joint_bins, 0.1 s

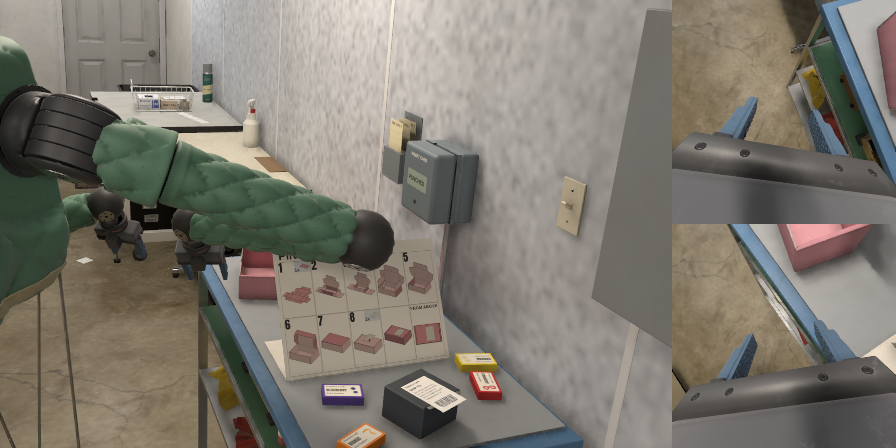R joints 60 50 -93 128 26 -70 65, 625 -130 148, 52 13 -84, 37 -92 9, 78. L joints 21 33 -47 124 6 -97 65, 652 145 141, 55 15 -82, 23 -97 -2, 70. Torso joints 858. Base. Camera -810 -1113 893, 86 38 -33, 42 -90 6

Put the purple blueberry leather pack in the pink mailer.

132 137 123 135 133 131 112 182 128 128 128 128 128 128 128 162 127 128 128 128
